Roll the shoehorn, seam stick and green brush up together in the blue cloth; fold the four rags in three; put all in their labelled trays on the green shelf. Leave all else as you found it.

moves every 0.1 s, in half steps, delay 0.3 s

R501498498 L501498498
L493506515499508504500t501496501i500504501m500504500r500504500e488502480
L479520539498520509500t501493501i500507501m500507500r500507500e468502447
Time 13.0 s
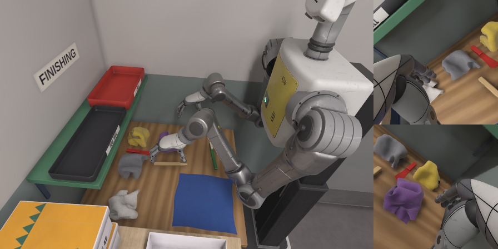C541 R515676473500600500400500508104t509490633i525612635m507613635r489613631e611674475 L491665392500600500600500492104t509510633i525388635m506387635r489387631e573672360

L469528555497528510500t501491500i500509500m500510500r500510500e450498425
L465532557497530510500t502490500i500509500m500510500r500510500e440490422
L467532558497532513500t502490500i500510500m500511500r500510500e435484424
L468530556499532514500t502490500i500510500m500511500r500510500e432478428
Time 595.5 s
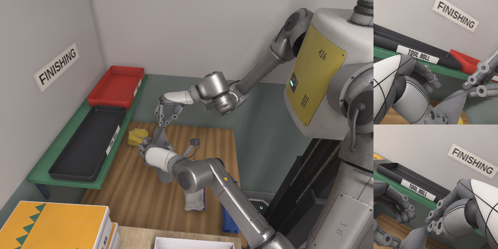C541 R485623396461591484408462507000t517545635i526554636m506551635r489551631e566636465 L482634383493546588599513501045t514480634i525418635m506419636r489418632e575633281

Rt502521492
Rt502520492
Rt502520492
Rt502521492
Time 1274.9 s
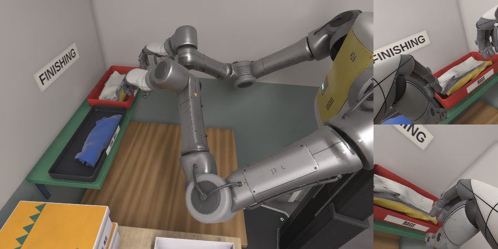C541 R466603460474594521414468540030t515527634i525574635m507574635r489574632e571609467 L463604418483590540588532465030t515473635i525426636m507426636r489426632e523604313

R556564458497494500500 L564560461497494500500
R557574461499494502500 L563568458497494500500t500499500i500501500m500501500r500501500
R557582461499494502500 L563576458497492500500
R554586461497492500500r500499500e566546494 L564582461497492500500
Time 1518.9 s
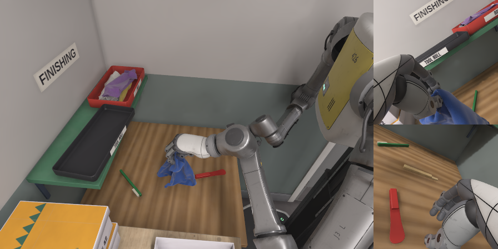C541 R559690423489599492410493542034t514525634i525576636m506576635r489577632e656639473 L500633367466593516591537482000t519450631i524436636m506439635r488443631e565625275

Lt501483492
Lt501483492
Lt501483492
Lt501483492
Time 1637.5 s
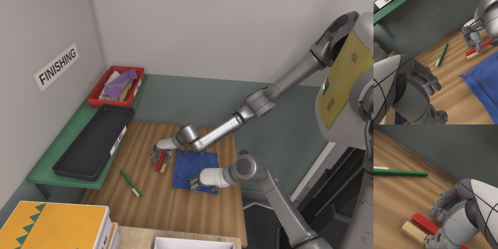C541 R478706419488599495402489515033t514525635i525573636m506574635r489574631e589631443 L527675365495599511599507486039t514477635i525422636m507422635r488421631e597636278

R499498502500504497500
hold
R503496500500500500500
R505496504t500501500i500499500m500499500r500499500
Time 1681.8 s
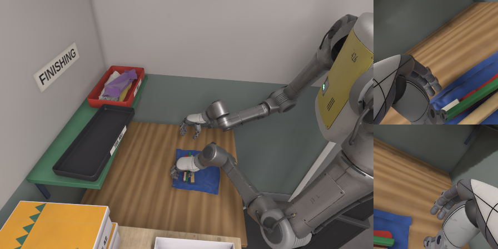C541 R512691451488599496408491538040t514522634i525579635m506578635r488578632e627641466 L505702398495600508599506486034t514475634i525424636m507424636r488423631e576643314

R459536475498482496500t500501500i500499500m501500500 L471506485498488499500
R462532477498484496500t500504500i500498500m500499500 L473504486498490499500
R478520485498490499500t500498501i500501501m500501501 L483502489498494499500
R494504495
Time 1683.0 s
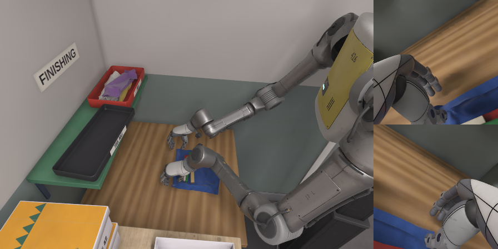C541 R498704442495600492402496519034t515526634i525576636m506576636r488576632e609637464 L495705393497600506600503499034t514475634i525424636m507424636r488423632e572642317

hold
hold
R501506498 L501506498
R503512500 L501512498
R503516500 L501516498
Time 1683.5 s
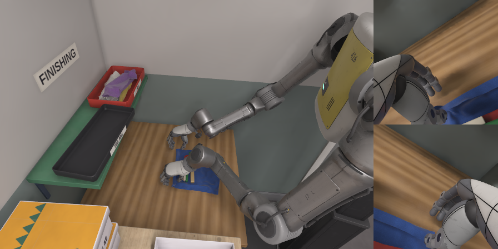C541 R498704442495600492402496519034t515526634i525576636m506576636r488576632e609637464 L495705393497600506600503499034t514475634i525424636m507424636r488423632e572642318

R503516500 L500516500
R503516500 L500516500
R503516502 L500516500
R503516502 L501516498
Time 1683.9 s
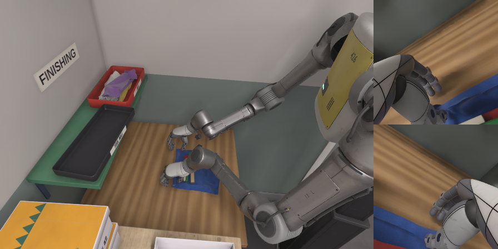C541 R498707442495600492402496519034t514526634i525576636m506576636r488576632e609637463 L495707393497600506600503499034t514475634i525424636m507424636r488423632e573642318

R503514500 L501514498
R503508500 L501508498
hold
hold
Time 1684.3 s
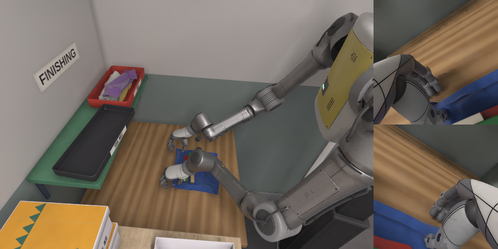C541 R498711443495600492402496519034t514526634i525576636m506576636r488576632e608637462 L495711393497600506600503499034t514475634i525424636m507424636r488423632e573642319

hold
R503502500t500502500i500498500m500498500r500496500 L503504500t500498501i500503500m500503500r500503500
R506502499t501507499i500495499m500497499r500493500 L506504499500498503500t500496499i500503499m500502499r500506500
R507502498500500503500t500503500i500496500m500496500r500497500 L508504499t500499500i500501500m500502500r500501500
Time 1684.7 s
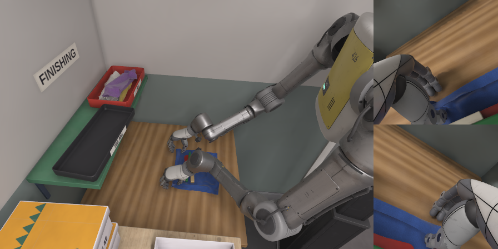C541 R498711443495600492402496519033t515526634i525576636m506576636r488576632e608637461 L495712393497600506600503499034t514474634i525424636m507424636r488423632e572642320

R507502498t500502500i500498500m500498500r500497500 L508504499500500503500t500497500i500503500m500504500r500503500
R507502498t500508498i499496499m500497499r500496500 L506504499500500503500i500503500m500505500r500504500
R508502499500500503500t500500501i500498500m500497500 L507504498500500503500t500498501i500505500m500505500r500506500
R508502499t500501501i500496500m500495500 L508504499500500503500t500497500i500504500m500505500r500505500
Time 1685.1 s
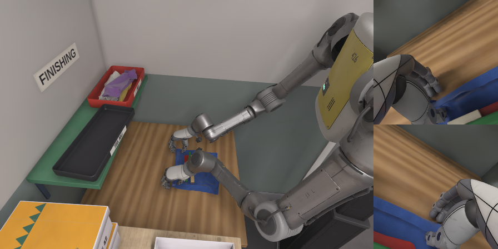C541 R499712442494600492402496519025t515530634i525571635m506572636r488571632e609638461 L496712393497600506600503500029t515471634i525427635m507426635r488427632e573643320

R507500498t500500501m500496500 L508504499500500503500t501497500i500504500
Rt500501500m500499500r500497500 Lt500497500
Rt501509498i499494499m500497499r500495500 Lt500497499i500502499m500502499r500503500
R503502500t501517495i499490497m500495498 Lt501489497i499506498m500504498r500505500
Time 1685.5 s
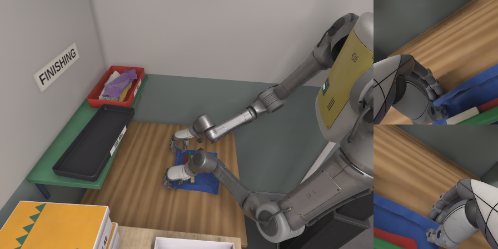C541 R500712442493599492402494519018t516535634i525569635m506569635r488567632e611638461 L496712393495600507600505499020t516468634i525431635m507432635r488432632e574643319

Rt501518494i499490497m500494498 Lt502482494i499510497m500506498r500505500
Rt500512496r500498500 Lt501484494i499509497
Rt500505498i499495498m500498500r500498500 Lt500489496i499507498m500504499r500502500
Rt499500500i500497499r500498500 Lt499494498
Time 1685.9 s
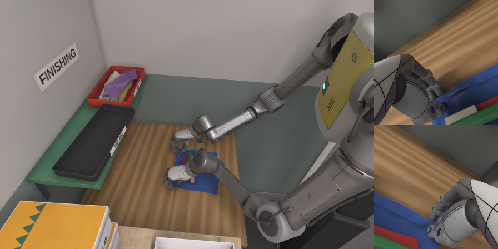C541 R500712442493599493402494519006t517542632i524563635m506565634r488563632e611639461 L497712393495600507600505499011t517463633i524436634m507436634r488436632e575643319

Rt499497501i500499500m500500501 Lt499496499i500504499m500502500r500502500
Rt499496502m500501501 Lt499499501i500502500
Rt499496502i500501501r500499500 Lt499502501i500501500m500500501r500502500
Rt499497501r500498500 Lt499503501i500501500r500502500
Rt499497501 Lt499503501
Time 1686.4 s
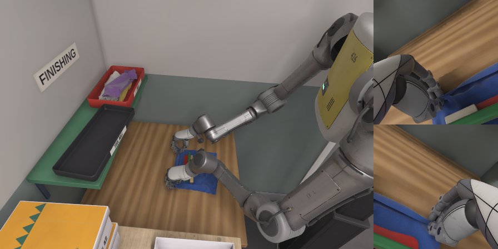C541 R500712442493599493402494519001t518545632i524561634m506562634r488560632e611639461 L497712393495600507600505499000t518455631i524440634m507440634r488441632e575643319

Lt499503502i500500501
Rt499497501 Lt499503502i500499501
Lr500501500
Rt499497501 Lt499503501m500501501r500502500
hold
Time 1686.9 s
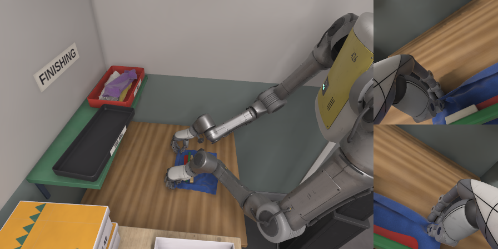C541 R500712442493599493402494519004t517542633i525562635m506562635r488558632e611639461 L497712393495600507600505499002t517458633i524440634m507440634r488443632e575643319

R503500500500500503500t499496501r500501500 L504502498499500502500t499504501m500499500r500499500e494498498
Rt499497501r500505500 Lt499503501i500499500r500495500
R504500498t500501500i500499500r500501500 L506502499500500503500m500498500r500493500
R504500498500500503500t500506499i500496499m500499500r500499500 L506502499t500502501i500501500m500500501r500496500
R504500498t501513495i499492497m500496498 L506502499t500499500m500501500r500502500
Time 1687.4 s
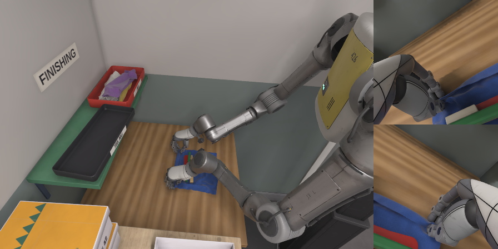C541 R500712442492599493402493519005t517542633i525562635m506563635r488559632e611639461 L497712393494600506600506499003t517458633i524439635m507440635r488444632e575643319

Rt501517493i498490496m500495498r500498500 L506502499500500503500t500492497i499506498m500504498r500505500
R501500498500500503500t501515494m500495499r500498500 Lt501484494i499510496m499506497r500505500
Rt501514494m500496499 Lt501483493i499510496m499506498
Rt501514494 Lt501483493
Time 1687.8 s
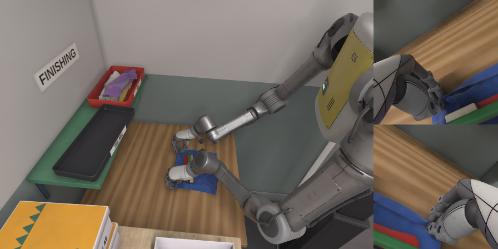C541 R501712442491599493402492519000t518546632i525560634m506561634r488559632e613639461 L497712393493600507600507499001t517457633i524440635m507439635r488440632e575643318

Rt501514494i499490496 Lt501484493
Rt501514494 Lt501484493
Rt501514494 Lt501484493
Rt501514494 Lt501484493
Rt501514494 Lt501484493
Rt501514494 Lt501484494i498510496
Rt501514494 Lt501484494
R503498500t501514494 Lt501483493r500501500
R503492500500500503500t501514494 L503494500500500503500t501483493m500505498
R503486500501500506500t501514494 L503488500501500506500t501483493
R506482499499500507500t501514494 L504484501501500508500t501483493
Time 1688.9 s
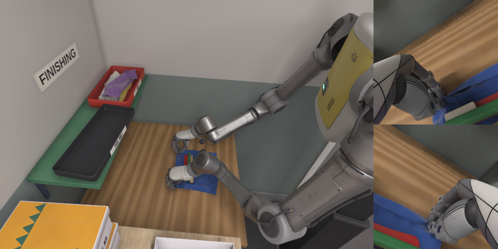C541 R501712442489599493402491519000t518547632i525560634m507560634r488557632e613640460 L498712393492599507600508499000t518455633i525441635m506441635r488444632e576643318

R508482499498500509500t501514494 L506484499501500508500t501484493
R508484499500500510500t501514494 L507484498501500508500t501484493i498511496
R507484501501500508500t501514494 L507484498503500510500t501484493
R510486500501500508500t501514494 L508484499503500510500t501484493
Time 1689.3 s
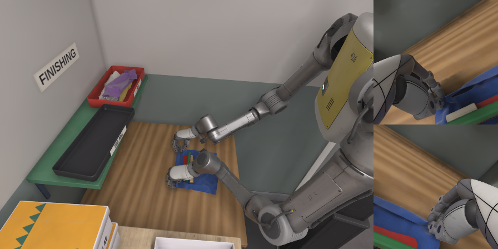C541 R501710442487599493402489519000t518547632i525560634m507560634r488557632e615640461 L497711393489599507599511499000t518454633i525440635m506442635r488445632e577644317

R511486499501500511500t501514494 L508486499500500510500t501484494
R514486498501500511500t501514494 L510486497500500510500t501484494
R513488500501500508500t501514494 L511488499501500508500t501484493
R510492500501500506500t501514494 L508492499501500506500t501483493m500505498r500501500
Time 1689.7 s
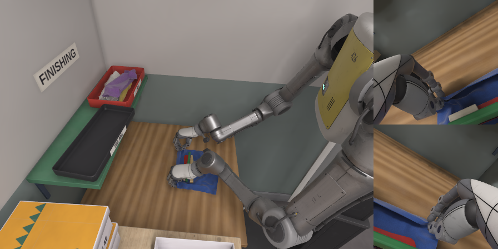C541 R502707442480598493403482519000t518547632i525560634m507560634r488557632e620642460 L499707393482598508598518500000t518454633i525441635m506442635r488445632e579644315

Rt501514494 Lt501483493
Rt501514494 Lt501484493
Rt501514494 Lt501483493
Rt501514494 Lt501483493
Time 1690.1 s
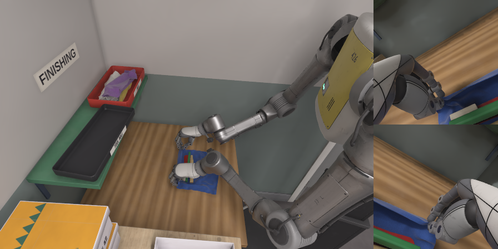C541 R504704442474596494405476519000t518547632i525560634m507560634r488557632e625643459 L500705393477597508597524500000t518454633i526440635m506442635r488445632e581645314

Rt501514494 Lt501483493
Rt501514494 Lt501483493
Rt501514494 L501498498t501483493
Rt501514494 Lt501483493
Rt501514494 Lt501483493
R504494501500500503500t501514494 L504494498500502503500t501483493
